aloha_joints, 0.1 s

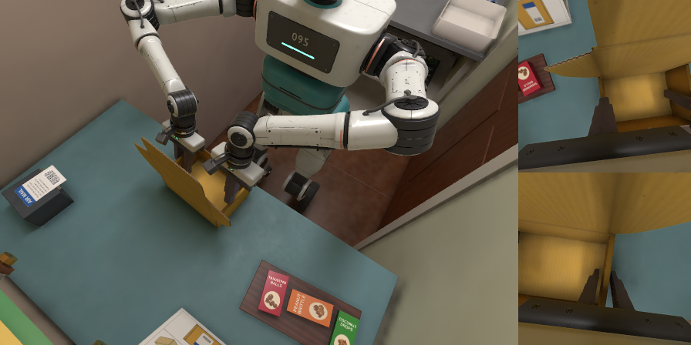R joints 87 40 -102 106 -110 72 74, 493 -170 20, 24 -1 -97, -6 -100 0, 26. L joints 109 16 -115 93 -86 65 71, 518 44 105, 24 -2 -97, -7 -100 0, 0. Torso joints 336. Base. Camera 733 247 794, -42 -23 -88, -57 82 6
[1.902, 0.279, -2.009, 1.621, -1.494, 1.138, 1.241, 0.00, 1.513, 0.705, -1.787, 1.853, -1.925, 1.264, 1.291, 0.20, 0.336, 0.000, 0.000, 0.000]

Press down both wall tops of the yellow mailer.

[1.901, 0.278, -2.010, 1.621, -1.495, 1.137, 1.242, 0.00, 1.513, 0.705, -1.787, 1.853, -1.925, 1.264, 1.291, 0.20, 0.336, 0.000, 0.000, 0.000]
